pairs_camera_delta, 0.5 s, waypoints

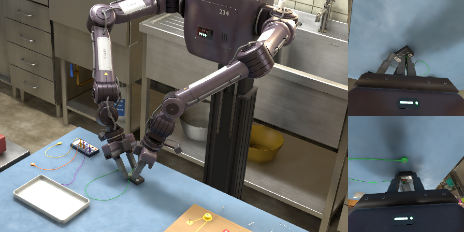R -146 191 1949, 37 92 8, 69 -34 64, 34. L -127 190 1919, -44 78 45, 2 50 -86, 4. Camera 2029, 6 -86 -51

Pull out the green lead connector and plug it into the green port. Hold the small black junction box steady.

R: position x=-1 y=+0 z=+1 rotation rx=+0.3 ry=-0.1 rz=+0.4 grip=+20 | L: position x=+0 y=+1 z=+0 rotation rx=+0.0 ry=+0.0 rz=+0.0 grip=+15
